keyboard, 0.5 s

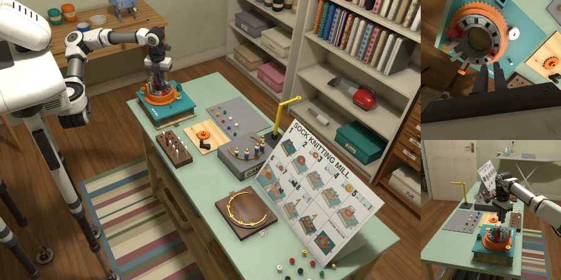R -230 900 1318, -1 100 0, 97 1 -22, 12. Base. Camera 1083, 0 69 72, 100 0 0

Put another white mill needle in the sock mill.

> d18 f14 s69 k1 e46
